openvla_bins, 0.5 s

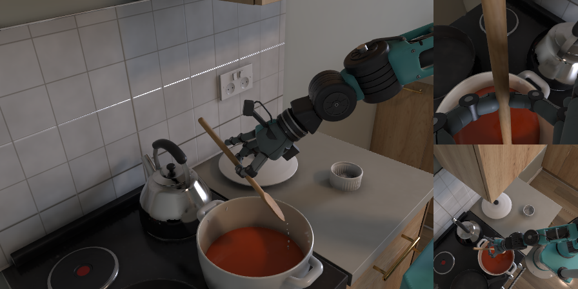R 38 45 768, -72 58 38, 1 -54 84, 5, tips 0 -12 107, 19 73 119, 0 7 109, -19 65 122. Camera 693, -5 -86 -50

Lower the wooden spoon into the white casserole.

162 124 117 127 93 185 0 128 128 128 128 128 128 128 128 128 128 128 128
